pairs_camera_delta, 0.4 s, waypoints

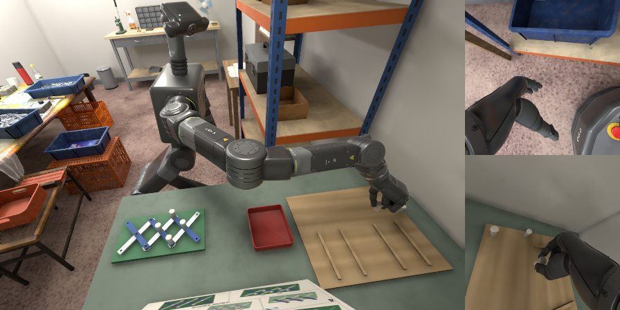R 446 150 635, 6 76 65, 93 20 -32, 3, tips 15 34 125, 16 59 126, 6 44 69, -10 41 61, -21 40 55. L -84 62 1679, -20 96 18, -59 3 -81, 96, tips 15 12 123, 21 -106 124, 4 -106 125, -13 -107 122, -28 -104 102. Base. Camera 1472, -6 -76 -65

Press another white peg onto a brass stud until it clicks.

R: position x=-56 y=-53 z=+39 rotation rx=-0.9 ry=-6.3 rz=-7.0 grip=-3 thumb thumb_x=+1 thumb_y=+6 thumb_z=-1 index index_x=+1 index_y=-5 index_z=-1 middle middle_x=+0 middle_y=+0 middle_z=+0 ring ring_x=+0 ring_y=+0 ring_z=+0 little little_x=+0 little_y=-1 little_z=+0 | L: position x=+0 y=+0 z=+0 rotation rx=+0.1 ry=+0.0 rz=+0.0 | base forward=+0 left=+0 turn_left=+0.0
